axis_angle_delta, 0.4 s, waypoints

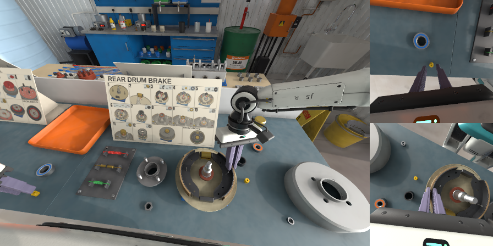R 365 -141 93, -26 -8 -96, -30 95 0, 9. L 210 589 56, 0 0 -100, 18 -98 0, 32. Base. Head 6 47. Camera 149 9 536, 68 7 -73, 11 -99 0

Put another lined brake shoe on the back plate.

right position: 0.0 0.0 0.1; gripper: 0.0
left position: 0.1 0.0 -3.8; rotation: -0.10 0.05 -0.99 0.5
base: 0.0 0.0 0.0
